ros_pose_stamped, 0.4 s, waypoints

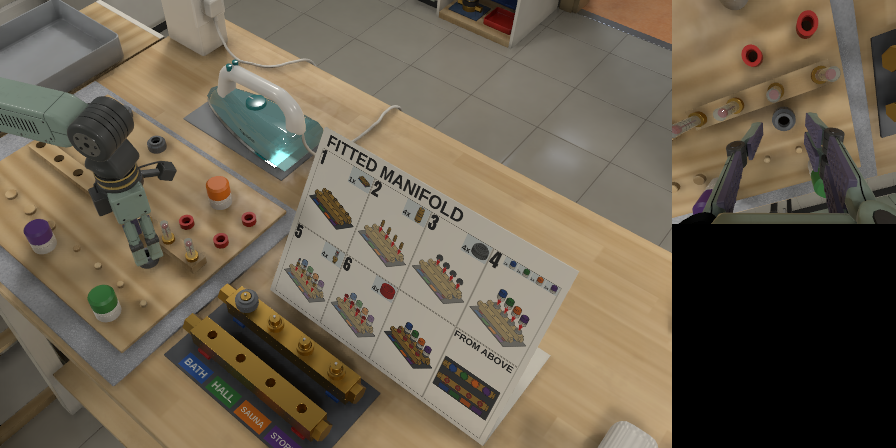R 605 -84 66, 0 0 -100, -33 -94 0, 53. Base. Camera 260 -825 981, 48 43 -76, 65 -76 -1
pose: {position: {x: 0.6048, y: -0.0842, z: 0.0656}, orientation: {x: 0.986, y: -0.169, z: 0.000, w: 0.001}}
gripper: {position: 0.0529}
base: {forward: 0.0000, left: 0.0000, turn_left: 0.000}

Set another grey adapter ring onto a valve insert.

pose: {position: {x: 0.6054, y: -0.0851, z: 0.0326}, orientation: {x: 0.987, y: -0.158, z: -0.001, w: 0.000}}
